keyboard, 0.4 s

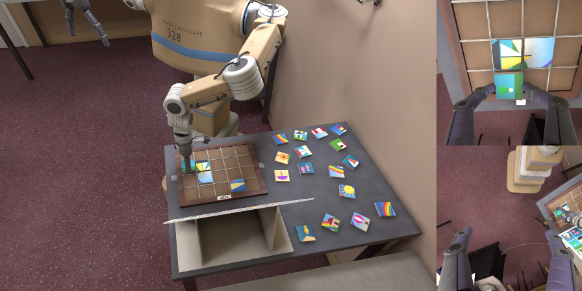R -417 426 836, 0 100 0, 88 0 -47, 126, tips 0 -74 146, 0 74 147. L -122 819 625, 0 100 0, 17 0 -99, 45, tips 0 31 146, 0 -31 146. Base. Camera 860, -1 75 66, 100 1 0

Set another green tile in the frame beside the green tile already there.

L> a1 f12 x15
